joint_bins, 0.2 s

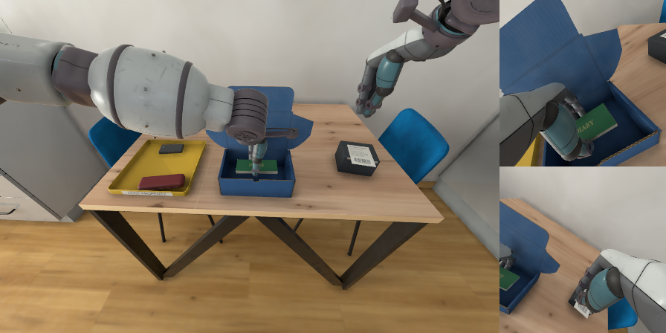R joints 137 63 -78 120 74 -85 57, 699 -248 1057, 1 0 -100, 100 0 1, 0, tips 21 50 153, 30 65 155, 6 63 154. L joints -39 146 70 118 58 -73 95, 716 16 850, -1 0 -100, -100 -3 1, 53, tips 21 -21 153, 30 -94 154, 5 -95 154. Torso joints 290. Base. Head 4 42. Camera 259 6 1246, 74 5 -67, 7 -100 0

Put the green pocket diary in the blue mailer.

128 128 129 128 128 127 128 1 128 128 128 128 128 128 128 128 128 117 128 129 127 116 127 131 81 128 128 128 128 128 128 128 128 128 126 128 128 128 128 128
